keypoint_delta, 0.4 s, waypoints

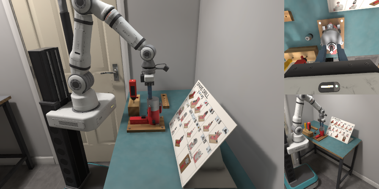R 22 370 854, 0 100 1, -4 1 -100, 30. Camera 564, -2 39 92, 100 5 0

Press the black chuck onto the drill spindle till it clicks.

R499462534496500499505500499
